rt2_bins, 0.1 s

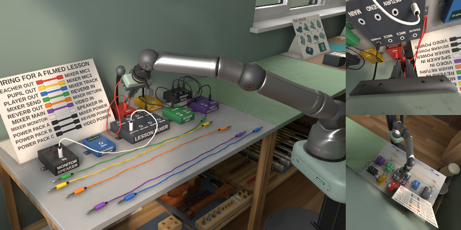R 760 -337 154, 22 -56 -80, 95 32 3, 13. Base. Camera 994 938 687, -28 -86 -43, -95 30 3

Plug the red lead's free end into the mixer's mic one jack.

0 129 127 117 125 129 130 254 128 128 128
